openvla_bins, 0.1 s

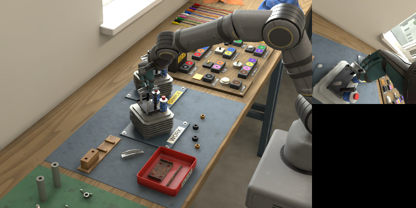R -27 -55 1423, 1 81 58, -47 -51 72, 19, tips 13 23 104, 18 55 105, 3 55 105. Base. Camera 887, 2 -83 -55

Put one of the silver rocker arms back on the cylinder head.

127 124 121 128 128 128 90 128 127 128 128 130 128 128 129 128 128 128 128
